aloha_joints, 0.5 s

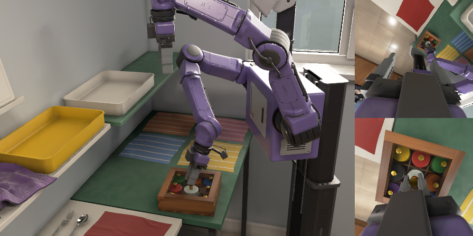R joints 113 5 58 117 -84 -69 128, 389 37 863, 34 4 -94, 10 -99 0, 23. L joints 161 10 27 50 47 -154 81, 474 215 1371, 0 0 -100, 0 -100 0, 94. Torso joints 733. Base. Camera 557 1340 1709, -9 -91 -41, -99 11 -3
[2.803, 0.169, 0.475, 0.872, 0.814, -2.694, 1.409, 1.00, 1.974, 0.090, 1.018, 2.035, -1.474, -1.203, 2.230, 0.25, 0.733, 0.000, 0.000, 0.000]

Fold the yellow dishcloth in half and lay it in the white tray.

[2.803, 0.170, 0.475, 0.873, 0.813, -2.693, 1.409, 1.00, 1.976, 0.091, 1.017, 2.038, -1.475, -1.202, 2.232, 0.53, 0.733, 0.000, 0.000, 0.001]
